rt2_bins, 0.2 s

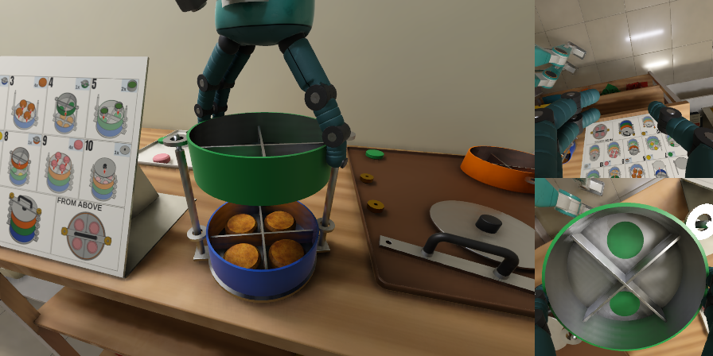R 383 -153 182, -1 1 -100, 92 39 -1, 126, tips 0 -82 141, 12 84 140, -12 84 140. L 421 361 350, 0 0 -100, 85 52 0, 51, tips 0 35 146, 12 -34 147, -12 -34 146. Base. Head -30 30. Camera 187 -45 261, 75 -43 -50, -50 -87 0

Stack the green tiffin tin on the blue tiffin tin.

0 128 128 124 128 128 128 0 128 128 128 128 128 128 128 128 128 128 128 128 128 128 128 150 128 128 128 128 128 128 128 128 128 128 128 128 128 128
